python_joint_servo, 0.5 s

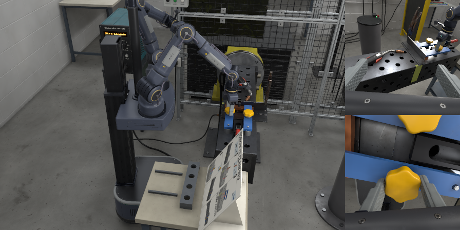R joints -44 49 -53 96 22 52 159, 487 -162 184, 0 0 -100, 16 -99 0, 53. L joints 32 -24 -34 123 48 85 65, 263 339 426, 76 -57 -30, -58 -81 6, 110. Torso joints 520. Base. Camera 278 -1718 1177, -5 83 -55, 100 5 -2
right.servo_j([-0.760, 0.859, -0.928, 1.678, 0.385, 0.910, 2.767])
right.gripper.move(0.053)
left.servo_j([0.561, -0.420, -0.594, 2.144, 0.846, 1.480, 1.127])
left.gripper.move(0.110)
torso.move(0.520)
base.move(0.000, 0.000, 0.000)

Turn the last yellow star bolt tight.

right.servo_j([-0.762, 0.861, -0.932, 1.677, 0.387, 0.913, 2.783])
right.gripper.move(0.063)
